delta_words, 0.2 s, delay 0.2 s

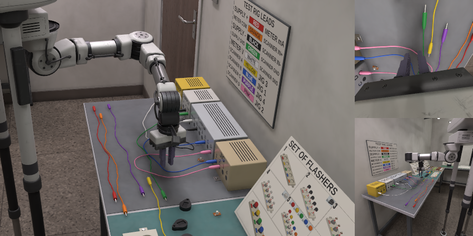R 6 863 1294, 0 100 0, -86 0 -51, 19. Base. Camera 946, 2 47 88, 100 -5 0

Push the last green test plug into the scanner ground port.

R left 6 down 1 near 71 cw 11 B500500500
